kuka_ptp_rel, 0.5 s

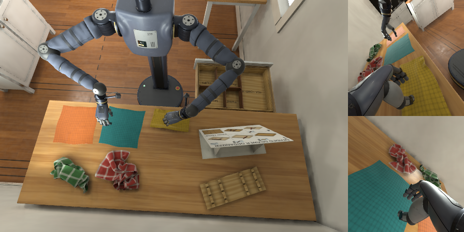R joints 83 57 -105 119 34 -61 81, 526 -220 218, 5 0 -100, 100 -1 5, 39, tips 15 20 125, 21 73 125, 4 74 125, -13 74 122, -28 76 109. L joints 85 54 -108 100 116 -41 -54, 490 173 201, 0 -2 -100, -14 99 -2, 42, tips 15 -18 125, 21 -75 125, 4 -75 125, -12 -76 122, -28 -77 109. Torso joints 743. Base. Camera 788 196 1202, -30 -1 -95, -7 100 1

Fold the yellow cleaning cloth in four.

R: PTP_REL {A1 0.52, A2 3.37, A3 0.26, A4 -3.40, A5 3.54, A6 3.38, A7 -4.37}
R: GRIP(38.0)
L: PTP_REL {A1 -2.08, A2 -3.25, A3 0.69, A4 -4.40, A5 5.09, A6 -4.21, A7 -11.59}
L: GRIP(41.8)
